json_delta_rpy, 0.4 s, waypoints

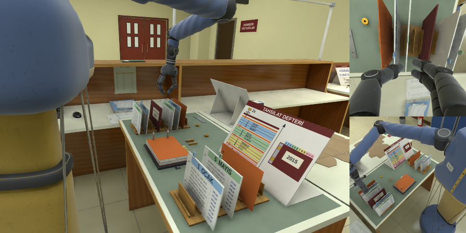R 736 -501 1019, -5 15 -99, -27 95 16, 19, tips 0 -21 177, 15 20 178, -15 20 178. Base. Camera -664 -379 1333, 94 -12 -33, -12 -99 3

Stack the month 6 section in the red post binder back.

{"arm": {"position": {"x": 22.5, "y": 12.1, "z": -46.0}, "rotation": {"roll": -1.5, "pitch": -0.3, "yaw": -0.5}, "thumb": {"thumb_x": 0.0, "thumb_y": -0.2, "thumb_z": 0.1}, "index": {"index_x": 0.0, "index_y": 0.1, "index_z": 0.0}, "middle": {"middle_x": 0.0, "middle_y": -0.8, "middle_z": 0.2}}, "base": {"forward": 0.0, "left": 0.0, "turn_left": -0.1}}
